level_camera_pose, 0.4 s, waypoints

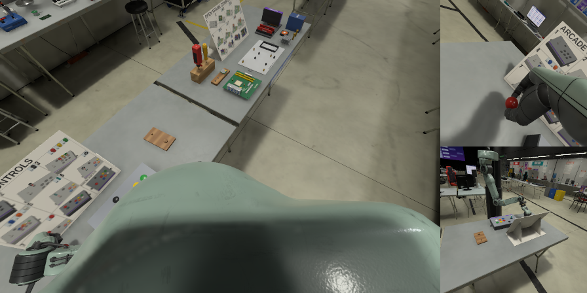R -609 751 -58, -1 100 0, -96 -1 27, 15, tips 20 33 149, 20 81 150, 8 52 77, -13 50 70. Base. Camera 1616, 0 89 46, 100 0 0
R348688235499600500404499527015t500500500i500500500m500500500r500500500 B500500500

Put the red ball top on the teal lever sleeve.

R364678245500600500400500498000t501506499i501492499m500501499r500501499
